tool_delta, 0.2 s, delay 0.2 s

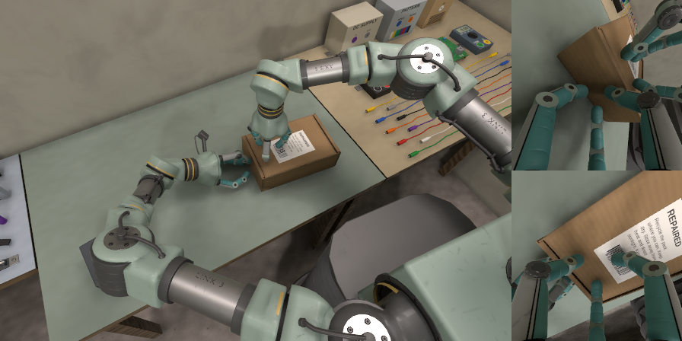R 38 675 488, 0 100 1, 78 0 -62, 44, tips 0 -29 146, 27 16 146, -26 15 146. L -28 725 459, 84 42 34, 39 -91 16, 28, tips 0 21 146, 20 -11 147, -20 -11 146. Base. Camera 763, 1 85 52, 100 -1 0

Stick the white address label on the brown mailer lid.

R496499504499499499503t500494502i499499500m499500500 L500501502500500500506t500507502i500500500m500500500 B500500500
